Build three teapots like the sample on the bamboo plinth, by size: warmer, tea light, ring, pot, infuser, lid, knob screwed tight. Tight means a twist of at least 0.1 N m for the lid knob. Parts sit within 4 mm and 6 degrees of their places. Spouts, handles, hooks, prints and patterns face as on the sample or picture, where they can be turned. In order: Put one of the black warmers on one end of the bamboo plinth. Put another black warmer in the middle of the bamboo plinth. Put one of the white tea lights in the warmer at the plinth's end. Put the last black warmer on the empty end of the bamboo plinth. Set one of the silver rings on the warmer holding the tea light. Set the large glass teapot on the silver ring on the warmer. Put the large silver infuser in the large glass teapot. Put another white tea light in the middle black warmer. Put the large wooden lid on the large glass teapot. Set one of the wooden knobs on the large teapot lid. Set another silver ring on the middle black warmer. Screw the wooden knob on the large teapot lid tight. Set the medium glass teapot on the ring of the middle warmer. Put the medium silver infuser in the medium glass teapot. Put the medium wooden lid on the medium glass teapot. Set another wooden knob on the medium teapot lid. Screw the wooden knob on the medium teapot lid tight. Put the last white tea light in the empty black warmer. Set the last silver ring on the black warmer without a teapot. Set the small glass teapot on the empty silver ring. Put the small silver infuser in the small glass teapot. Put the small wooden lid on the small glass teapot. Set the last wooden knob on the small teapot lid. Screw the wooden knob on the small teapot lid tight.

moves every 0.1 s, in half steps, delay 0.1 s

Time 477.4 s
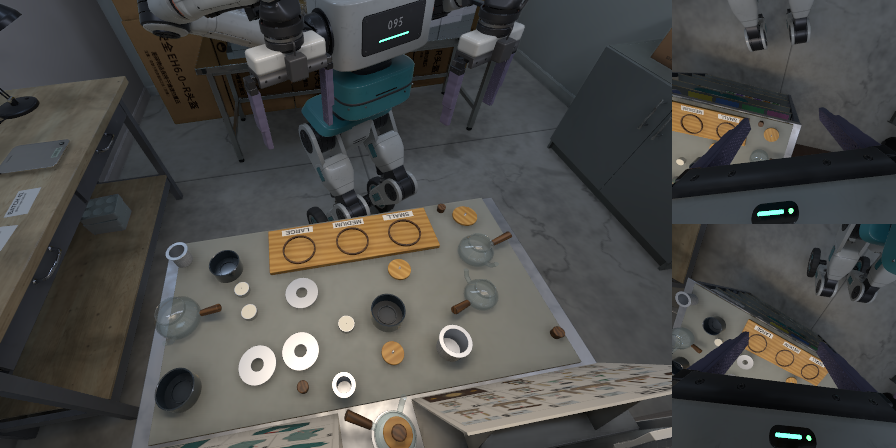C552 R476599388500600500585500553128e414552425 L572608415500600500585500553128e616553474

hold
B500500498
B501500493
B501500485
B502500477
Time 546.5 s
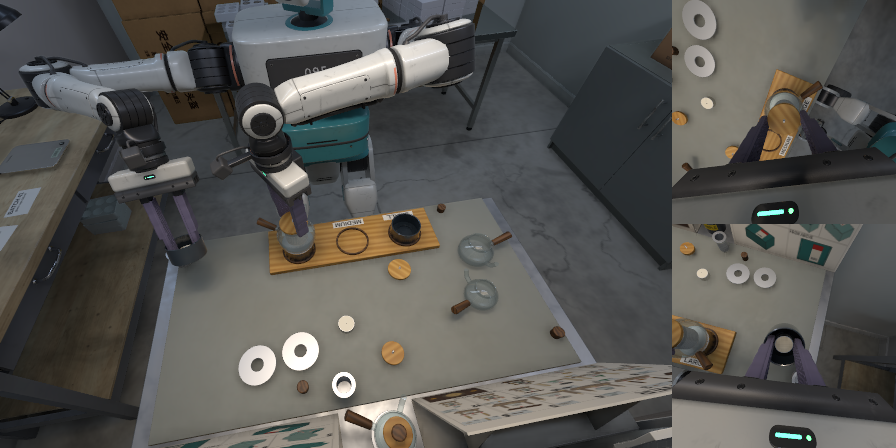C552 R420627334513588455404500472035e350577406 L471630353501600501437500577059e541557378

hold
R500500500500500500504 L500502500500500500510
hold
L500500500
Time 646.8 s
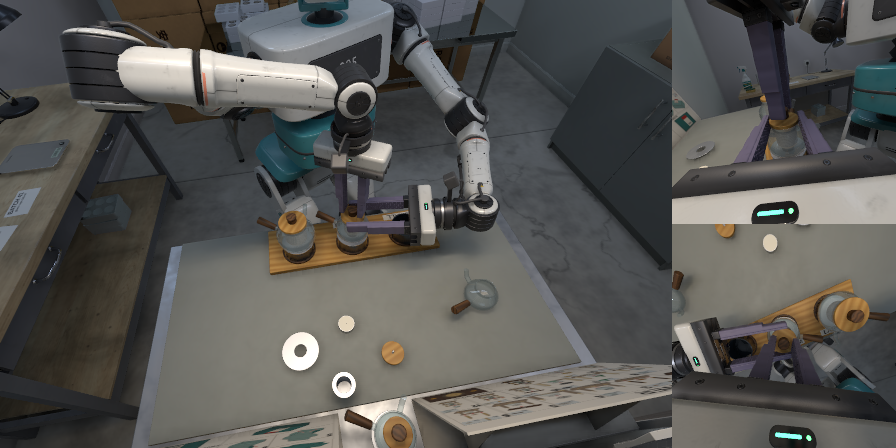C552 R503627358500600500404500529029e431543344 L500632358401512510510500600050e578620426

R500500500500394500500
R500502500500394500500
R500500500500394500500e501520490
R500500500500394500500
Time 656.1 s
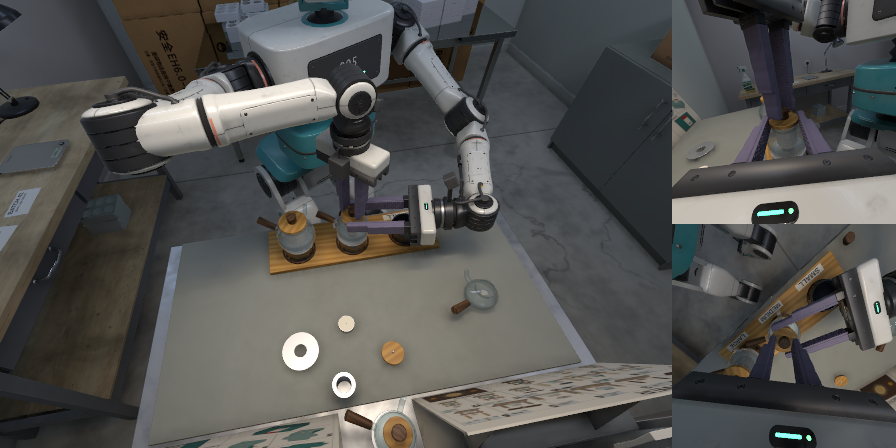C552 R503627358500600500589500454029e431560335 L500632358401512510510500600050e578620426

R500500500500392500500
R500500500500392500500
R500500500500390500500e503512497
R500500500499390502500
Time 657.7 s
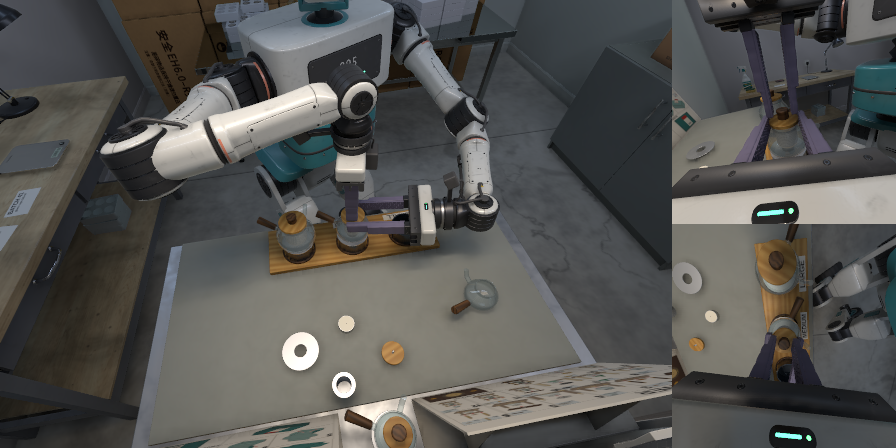C552 R503627358500600500508500600029e432568332 L500632358401512510510500600050e578620426

hold
hold
R500500500500502500492
R500500500500536500500
R500500500500580500500e497488503
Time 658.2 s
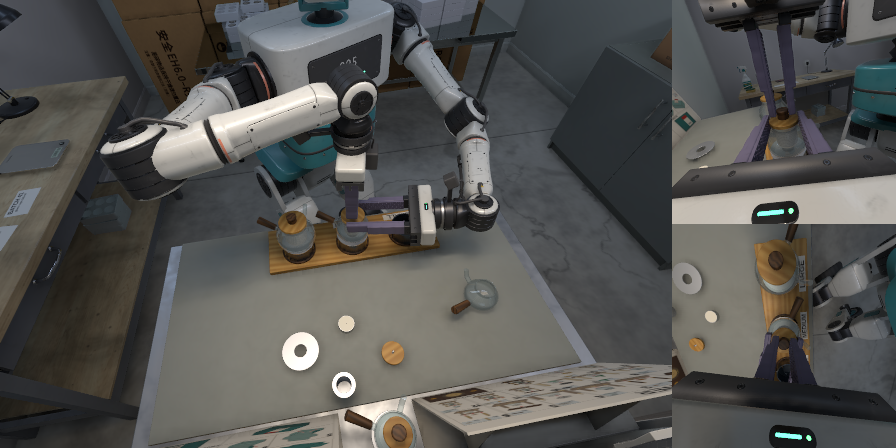C552 R503627358500600500509500600020e432568333 L500632358401512510510500600050e578620426

R500500500500604500500
R500500500500608500500e496482505
R501500498500610500500
R501500498500610500500
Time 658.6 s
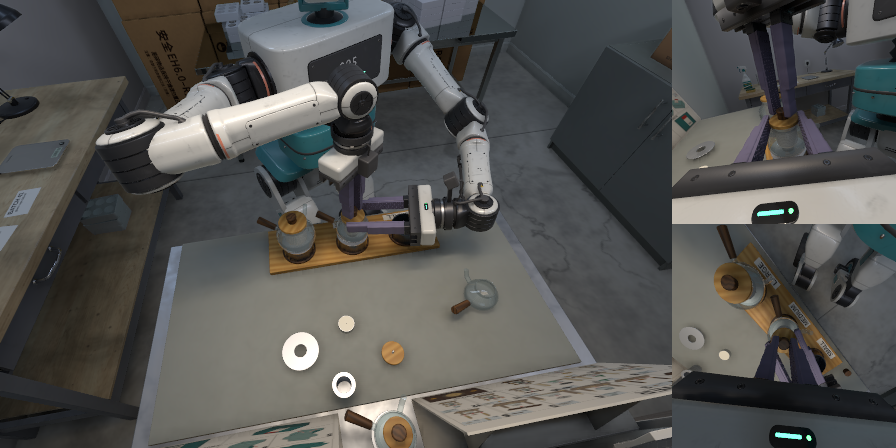C552 R503627358500600500570500571020e432565333 L500632358401512510510500600050e578620426

R501500498500608500500e496482505
R500500500500608500500
R498500499498610499500
R498500499498610499500e497482508
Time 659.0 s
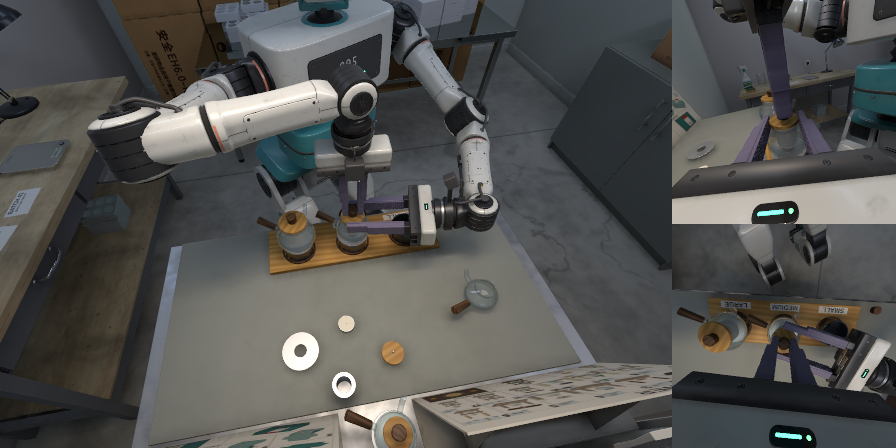C552 R503627358500600500600500497020e431562334 L500631358401512510510500600050e578620426

R499500497500608500500
R501500498500608500500
R501500498499610502500e500480506
R498500499500610500500
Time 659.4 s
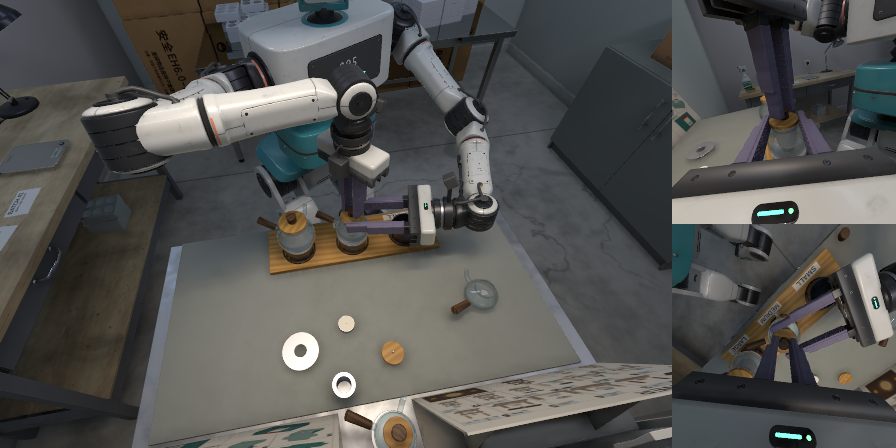C552 R503628358500600500557500418020e431557336 L500632358401512510510500600050e578620426

R498500499500610500500
R498500499499608502500e503478509
R501500498499608502500
R498500499500610500500
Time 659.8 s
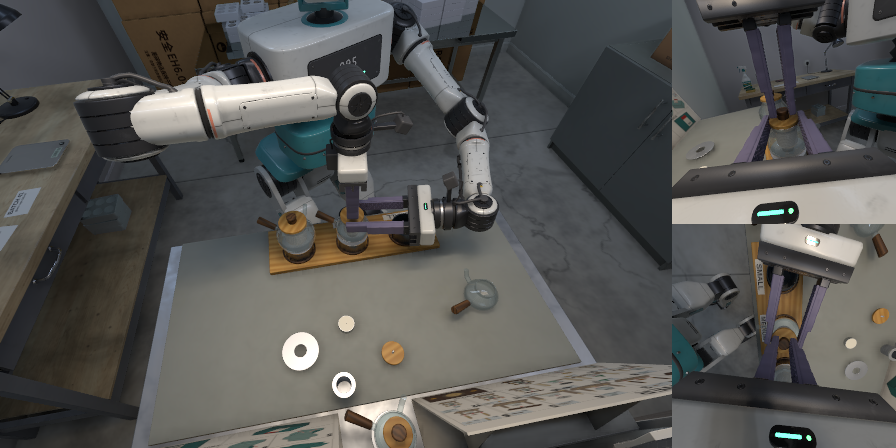C552 R503628358500600500489500401020e431554337 L500632358401512510510500600050e578620426

R498500499500610500500e498478512
R498500499499608502500
R500500500499608502500
R498500499499610502500
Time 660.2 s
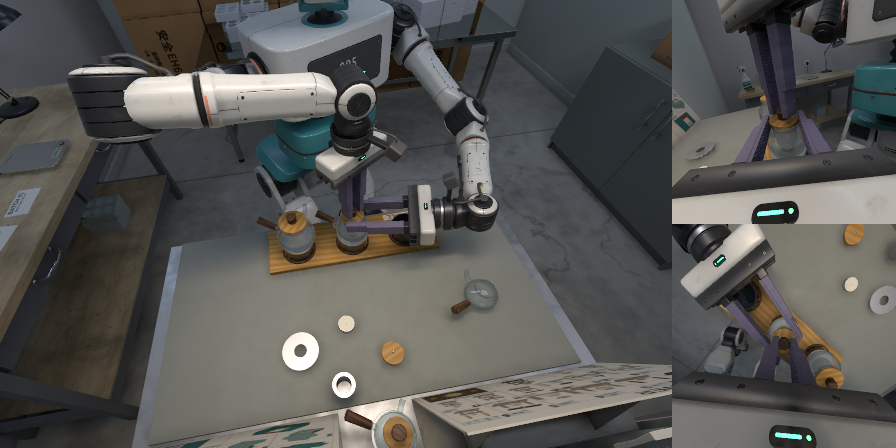C552 R503628358500600500414500449020e430549340 L500632358401512510510500600050e578620426

R498500499500610500500e501472515
R498500499500608500500
R500500500499608502500
R500500500499610502500
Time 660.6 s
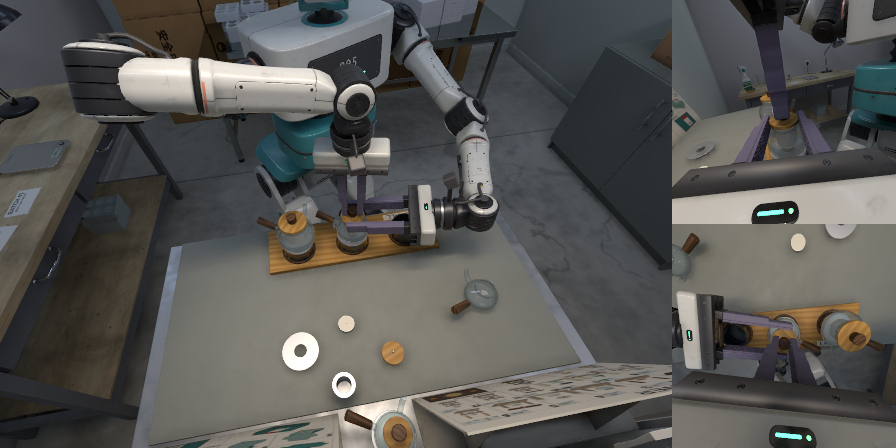C552 R503628358501600500402501518020e430545342 L500631358401512510510500600050e578620426

R500500500500610500500e504470520
R498500499500606500500
R498500499500572500500
R500500500499528502500
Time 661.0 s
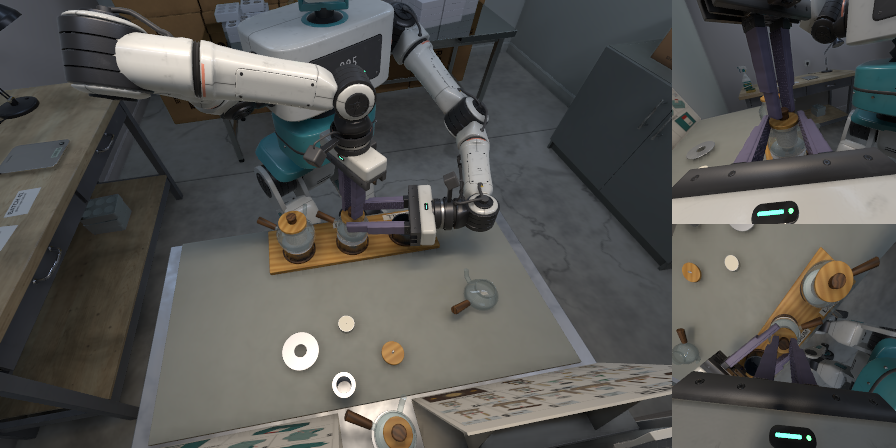C552 R503628358500600500446500584020e431539346 L500632358401512510510500600050e578620426

hold
R500500500500500500500
hold
R500500500500500500510
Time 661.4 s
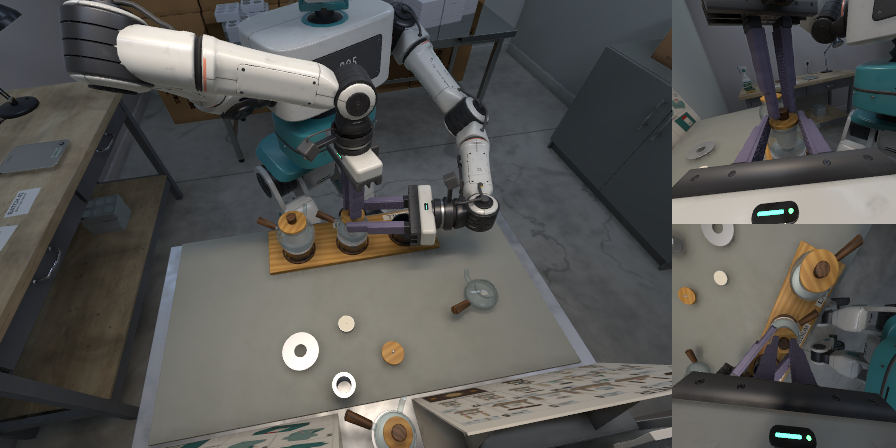C552 R503628358500600500457500590020e432538347 L500632358401512510510500600050e578620426

R500500500500500500509
hold
hold
R500500500500496500500
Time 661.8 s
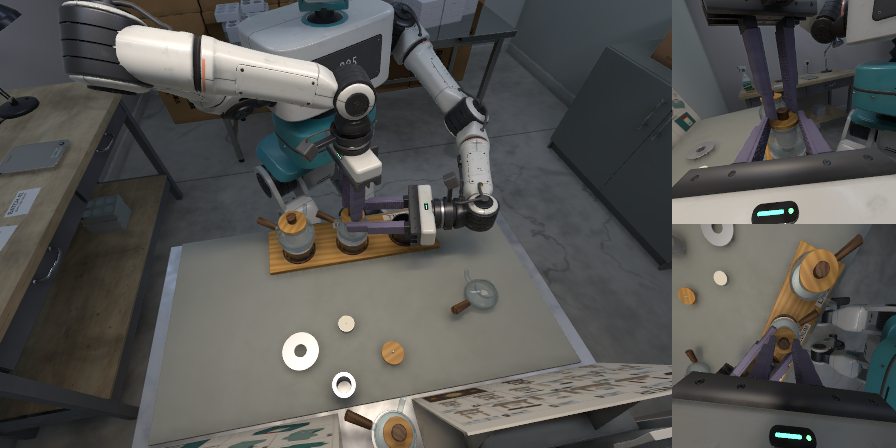C552 R503628358500600500457500590029e432538347 L500632358401512510510500600050e578620426

R500500500500464500500
R500500500500426500500
R500500500500404500500
R501500498500398500500e499522485
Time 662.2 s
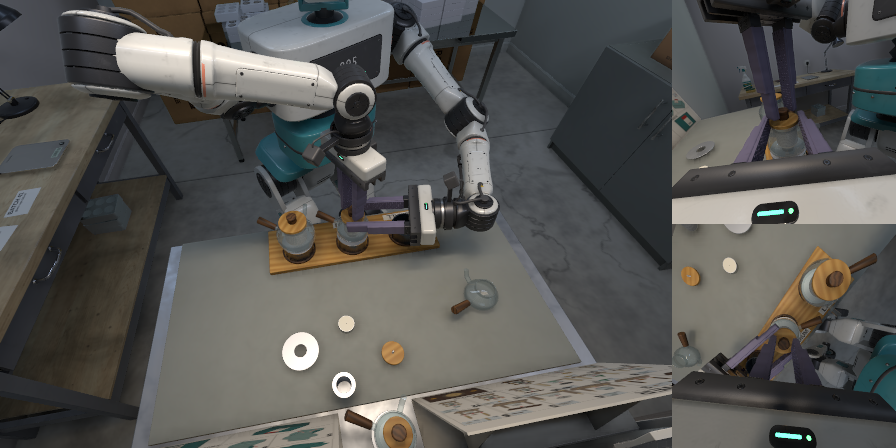C552 R503628358500600500434500575029e431541345 L500632358401512510510500600050e578620426

R500500500500398500500
R500500500500398500500
R500500500500398500500
R500500500500400500500
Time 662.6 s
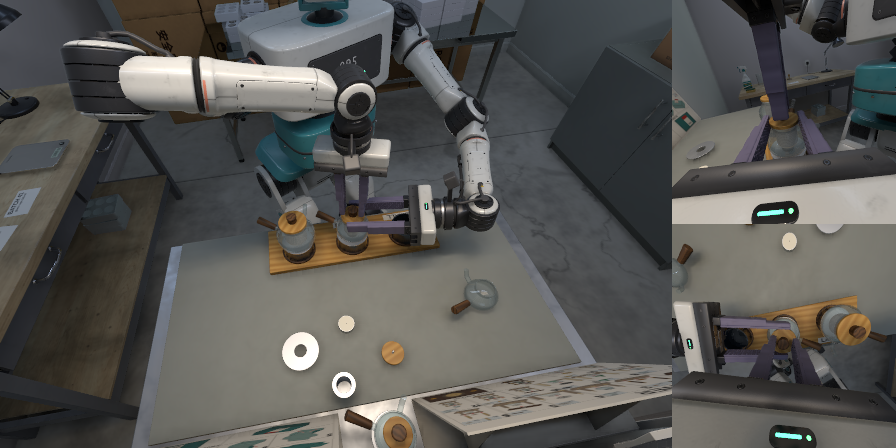C552 R503628358500600500400500498029e430547341 L500632358401512510510500600050e578620426

R502500501500400500500e501516492
R500500500500398500500
R500500500500398500500
R500500500500398500500
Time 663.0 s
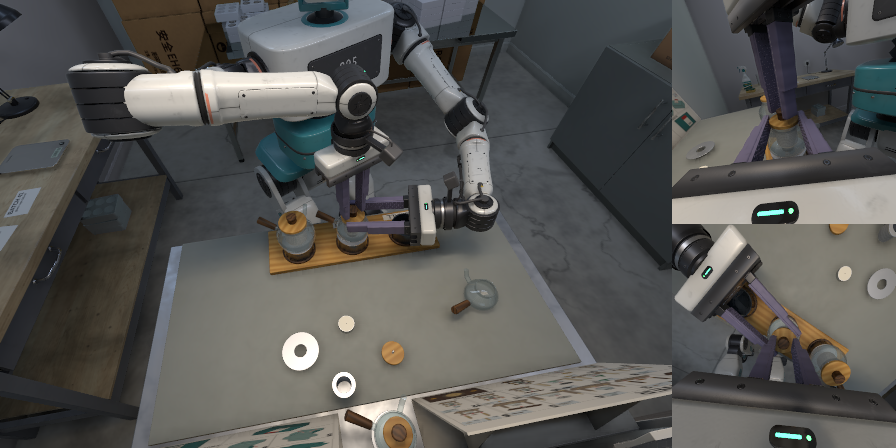C552 R503627358500600500423500437029e430550339 L500632358401512510510500600050e578620426

R500500500500398500500e500514494
R500500500500398500500
R500500500500398500500
R500500500500398500500
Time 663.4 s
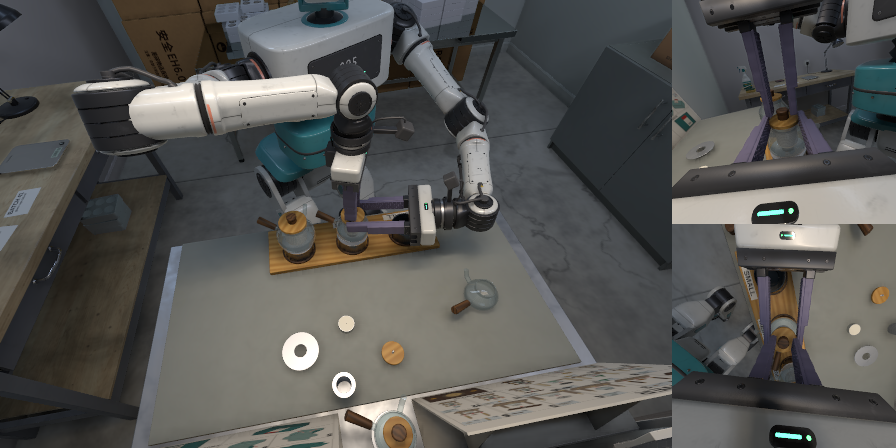C552 R503627358500600500489500401029e431554337 L500632358401512510510500600050e578620426

R500500500500398500500e502514494
R500500500500400500500
R500500500500400500500
R499502502500398500500e504514495
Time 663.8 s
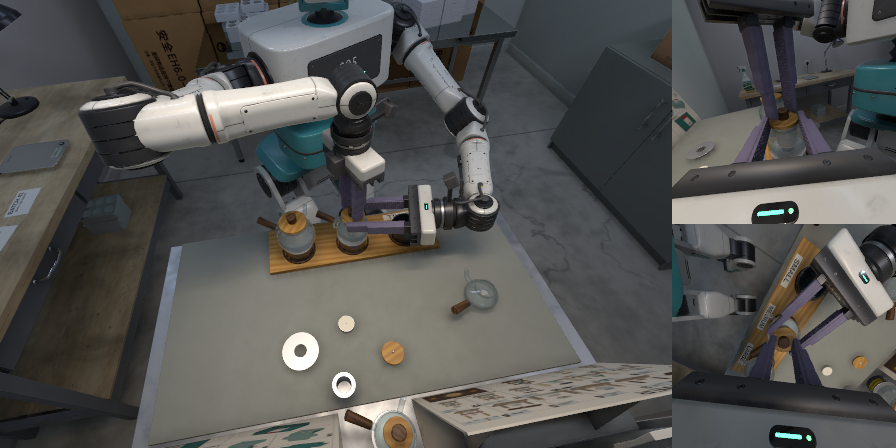C552 R503627358500600500561500420029e431558336 L500632358401512510510500600050e578620426

R499500502499398502500
R500500500499398502500
R501500498500398500500e501514496
R500500500500398500500
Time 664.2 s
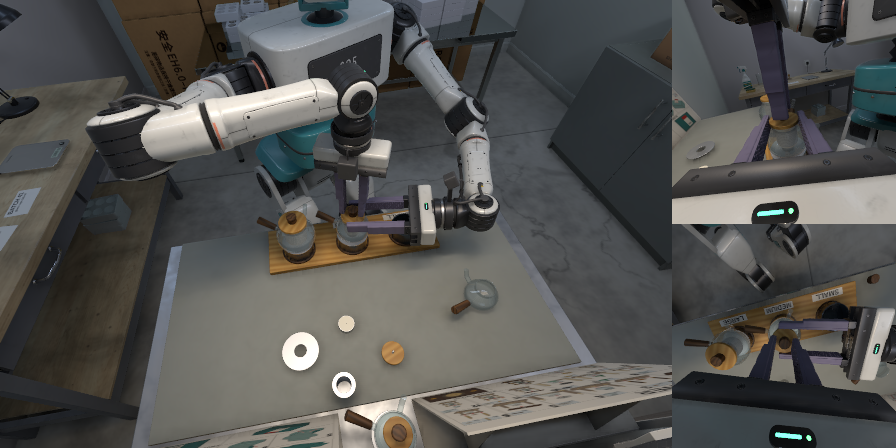C552 R503627358500600499599500485029e432562334 L500632358401512510510500600050e578620426

R500500500500398500500
R500502500500398500500e501512496
R500500500500398500500
R500500500499398502500
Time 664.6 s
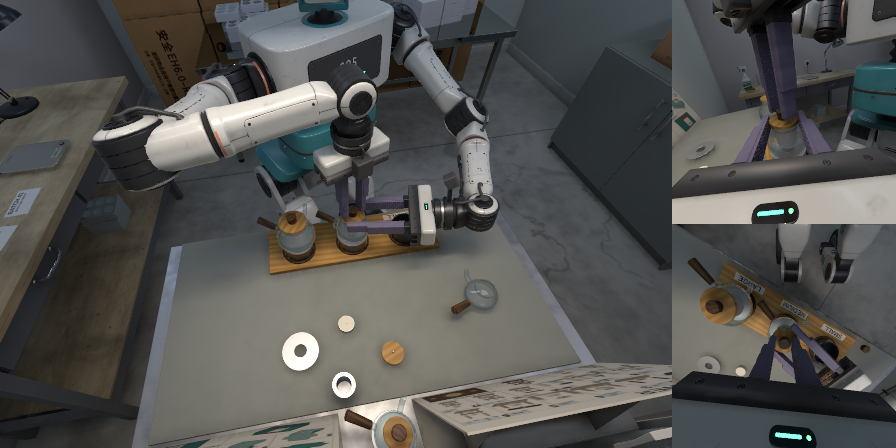C552 R503628358500600500581500558029e431565333 L500632358401512510510500600050e578620426

R500500500499400502500
R500502500500402500500e501508498
R500502500500432500500
R500500500500472500500
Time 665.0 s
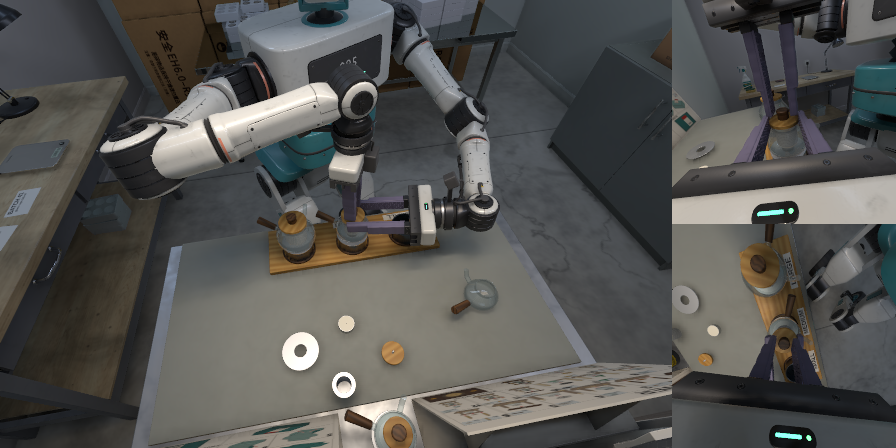C552 R503628358500600500519500598029e432568333 L500632358401512510510500600050e578620426

hold
hold
R498500499500502500485
hold
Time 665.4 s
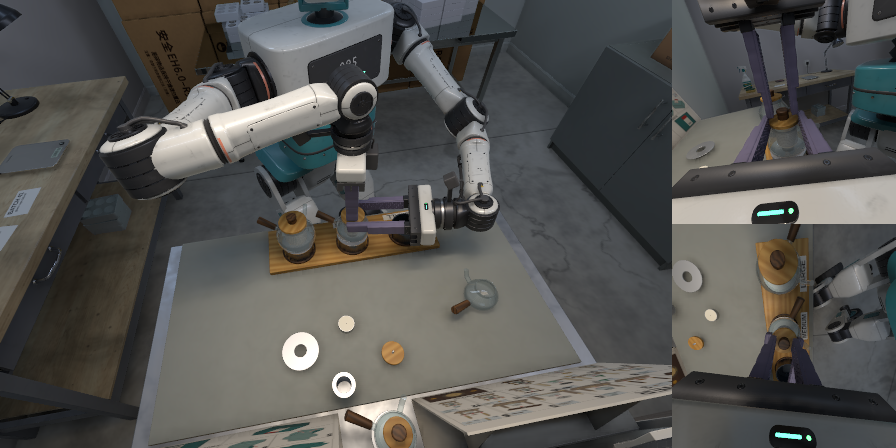C552 R503628358500600500507500600029e432568333 L500632358401512510510500600050e578620426

R500500500
hold
hold
hold
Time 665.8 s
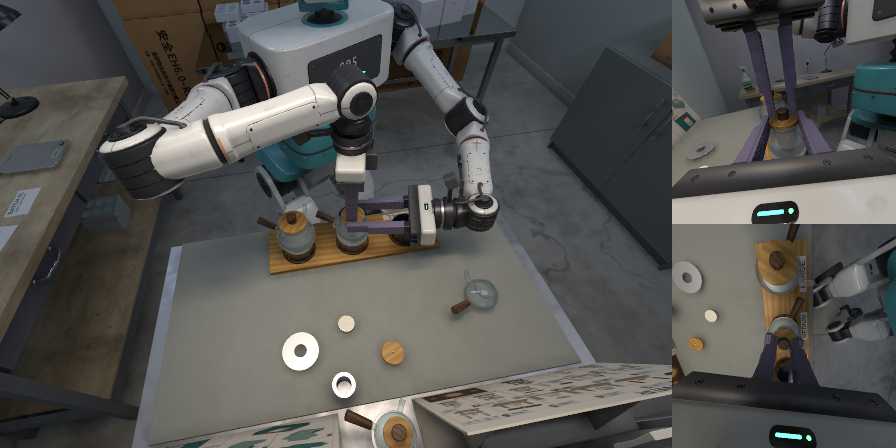C552 R503628358500600500507500600020e432568333 L500632358401512510510500600050e578620426

R500500500500502500500
R500500500500536500492
R500500500500578500500
R500500500500598500500
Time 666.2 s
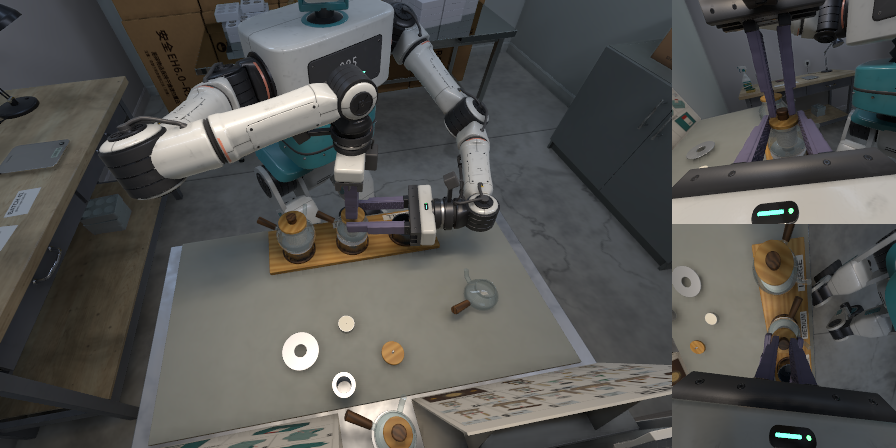C552 R503628358500600500518500598020e432568333 L500632358401512510510500600050e578620426

R501500498500604500500e496482505
R501500498500604500500
R501500498500604500500
R501500498500604500500
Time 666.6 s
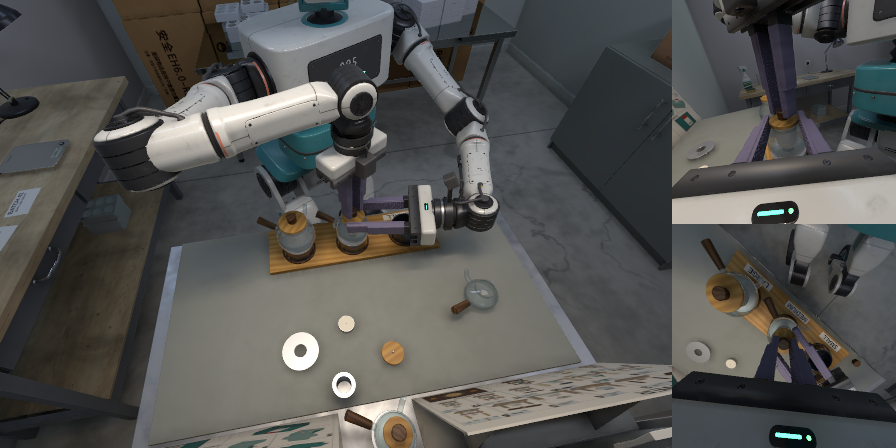C552 R503628358500600500581500559020e432565333 L500632358401512510510500600050e578620426

R499500497500606500500e498484506
R499500497498606499500
R498500499498604499500
R498500499500604500500e499480508
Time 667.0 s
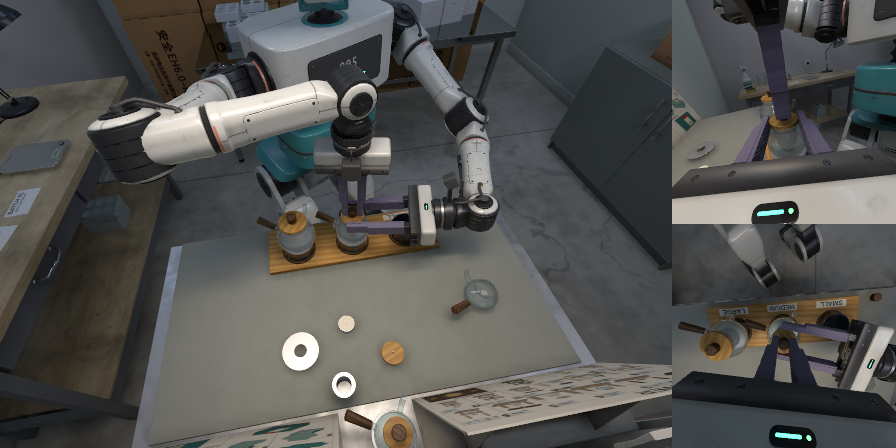C552 R503628358500600500599500484020e431562334 L500631358401512510510500600050e578620426

R501500498500604500500
R501500498499604502500
R499500497499606502500
R498500499498606499500e497478509
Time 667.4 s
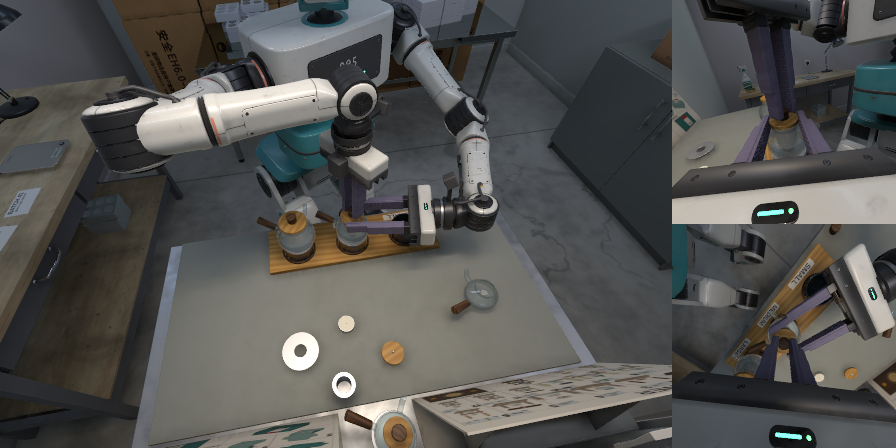C552 R503628358500600500558500419020e431559336 L500632358401512510510500600050e578620426

R498500499498604499500
R498500499500604500500
R499500497500606500500e499482508
R498500499499606502500
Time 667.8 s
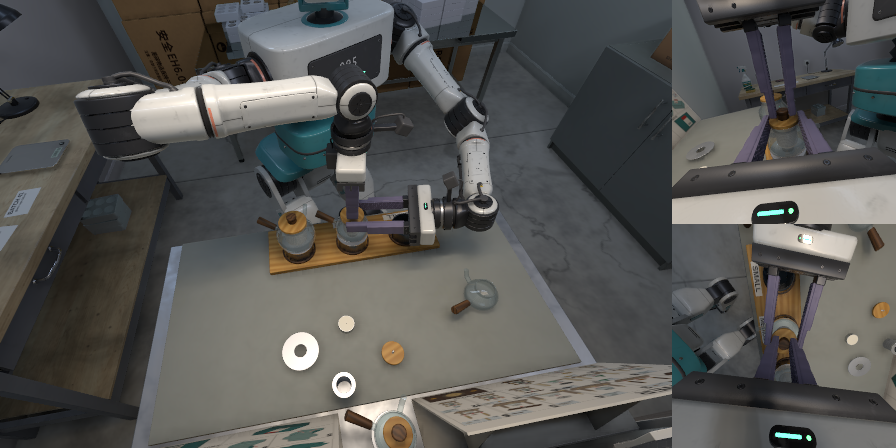C552 R503628358501600500483500401020e430555337 L500632358401512510510500600050e578620426

R498500499499604502500e503476511
R498500499500604500500
R498500499500604500500
R498500499499604502500e504476512
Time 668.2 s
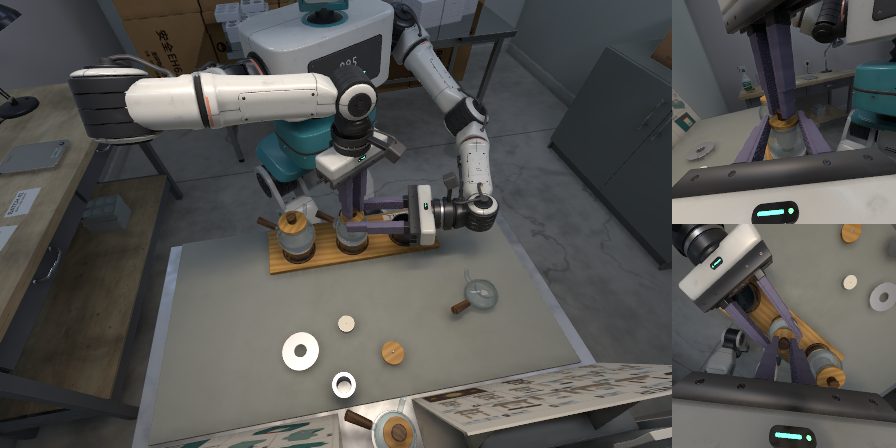C552 R503628358501600500418501443020e430550339 L500632358401512510510500599050e578620426

R500500500499604502500
R500500500500578500500
R500500500500546500500
R500500500500520500500
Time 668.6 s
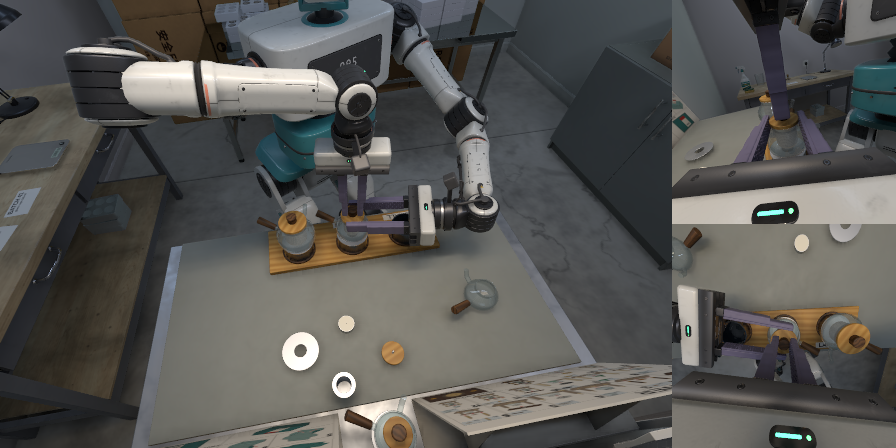C552 R503628358500600500400500508020e431546341 L500632358401512511511500599050e577620425

hold
hold
R498500499500502500511 L501500498500498500511
hold
hold
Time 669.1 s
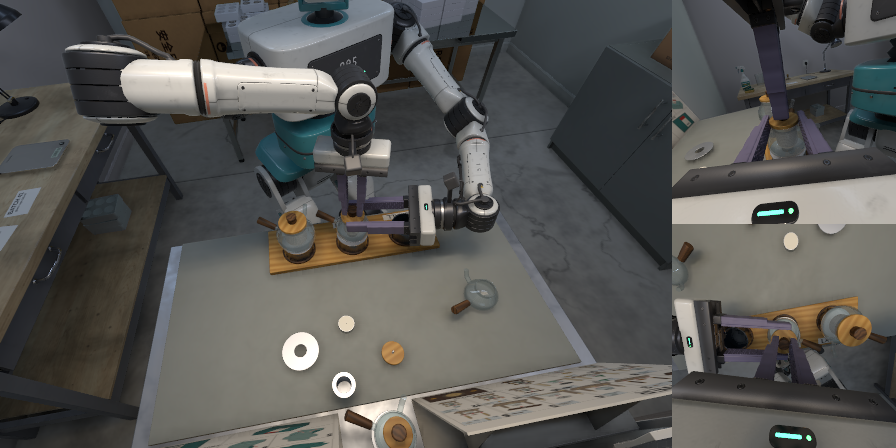C552 R503628358500600500401500516020e431546342 L500632358401512511511500599050e577620425

hold
hold
hold
hold
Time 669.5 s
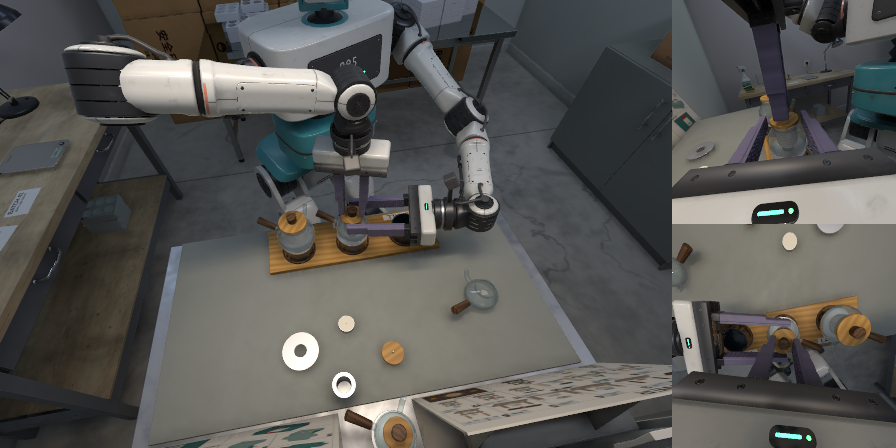C552 R503628358500600500401500517031e430546342 L500632358401512510510500599061e577620426

hold
R500482500
R501466496500496500500
R499472477500488500500
R494488454500478500519
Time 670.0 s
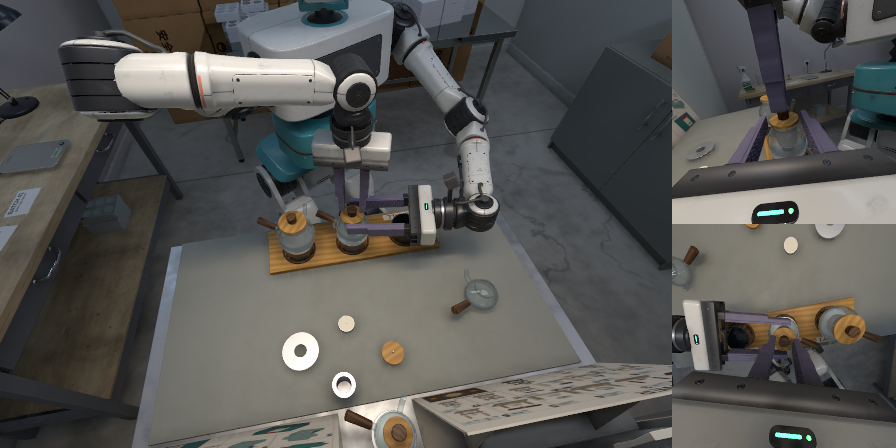C552 R503623357500600500401500515031e430545342 L500631358401512510510500599061e578620426

R494502435500470500500
R494510424500464500500e489522490 L503498499
R491516419499462502500 L520492498
R492518417500462500500 L535484497501500498500
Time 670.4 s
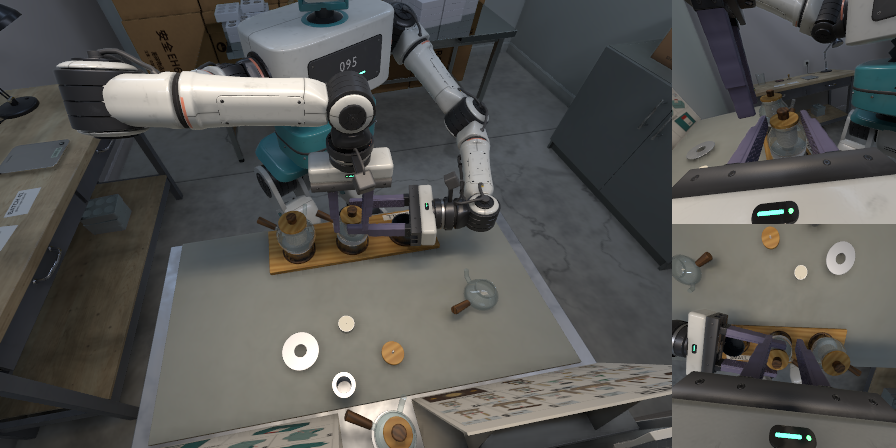C552 R501624342500600500400500491050e427549340 L501631358401512510510500599061e578620426

R494522418498462499500 L534474499500498494500
R491524419498462499500 L528466503498496487500
R493526422498460499500 L539466515499490478500
R494532424498460499500 L554470529500482475500
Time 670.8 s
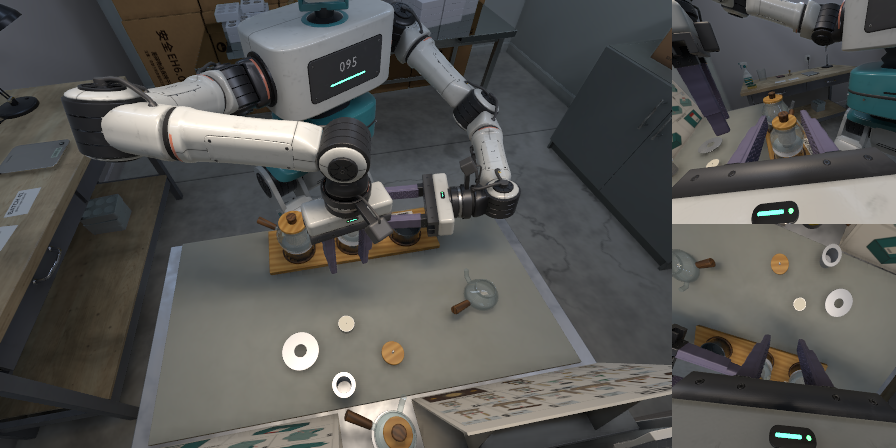C552 R499629324500600501407500463050e426556338 L508625358402519507508500600061e582615427

R494542430498462499500 L564480536500478475500
R495552439498462499500 L566490537500476475500
R496564456498462499500 L564496534502474475500
R498568474498466499500 L565498532503474478500
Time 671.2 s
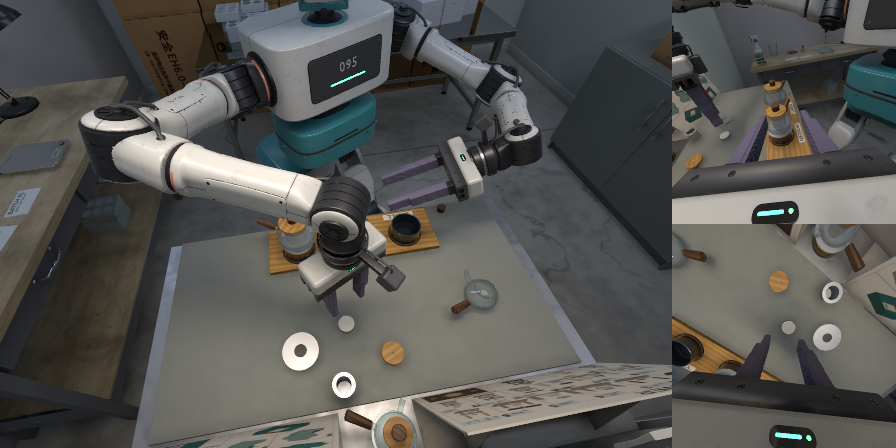C552 R498639310500600500422500438050e427562335 L522621366408539490489500599061e599608442

R500556487498474499500e508518494 L563500532505472479500
R501540496500480500500 L561502531504472480500
R500520500 L559502530506472483500e529462577
R500506500 L558502528508470484500
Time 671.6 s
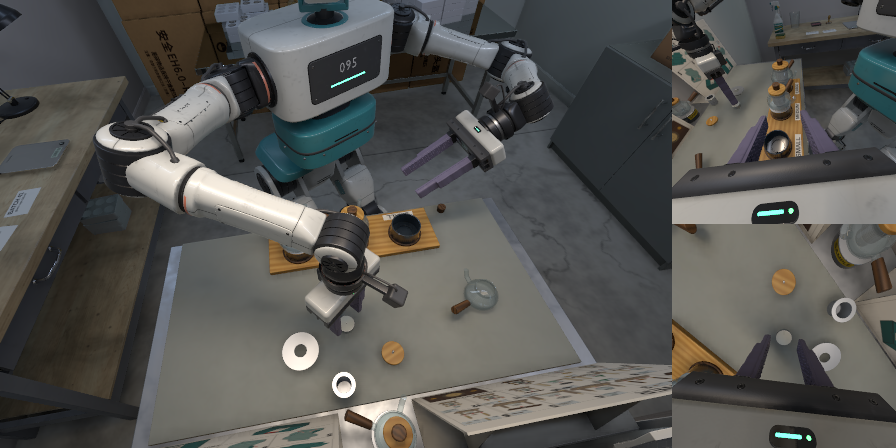C552 R498650307500600501435500424050e429567333 L536622373420553473468500595061e609601460

R500500500498500499500 L558502528508468484500
L558502528510468484500
L556502529509468486500
L554502527508468488500
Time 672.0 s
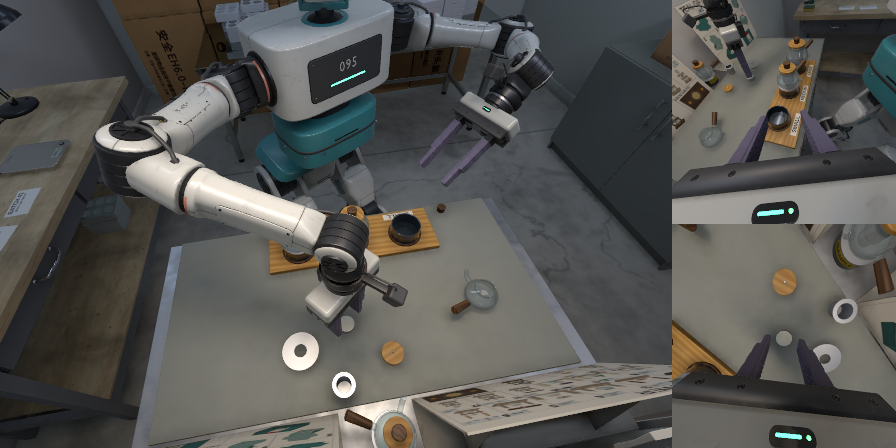C552 R498650307500600500435500424050e429567333 L549622379435564458446500584061e612594476

L554502529510468489500
L554502527510468489500
L554502527509466491500
L554504529511466493500
